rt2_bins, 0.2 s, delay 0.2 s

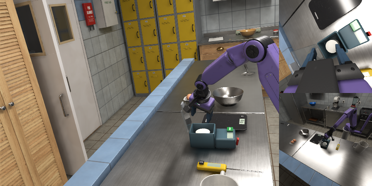R 476 -239 137, 16 -44 -88, -91 28 -31, 65. Camera 269 783 634, 41 -85 -32, -91 -38 -16

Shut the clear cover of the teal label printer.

0 134 128 143 157 106 95 77
